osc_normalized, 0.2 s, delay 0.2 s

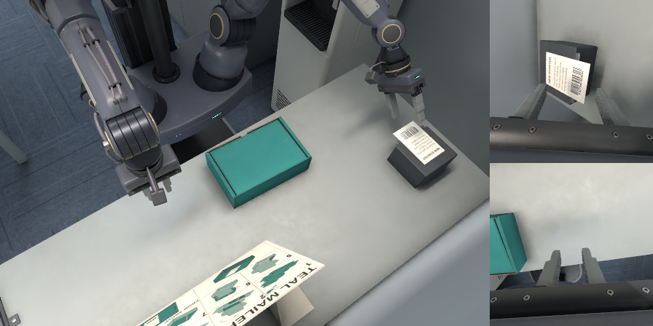R 429 -229 942, 0 0 -100, -8 -100 0, 30. L 568 414 883, 67 0 -74, -74 0 -67, 71. Base. Camera 814 -271 1689, -40 28 -88, 56 83 1

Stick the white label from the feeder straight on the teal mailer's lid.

[0.000, 0.000, 0.000, 0.000, 0.000, 0.000, 0.46, 0.048, 0.000, -0.050, 0.000, 0.000, 0.000, -0.28, 0.000, 0.000, 0.000]
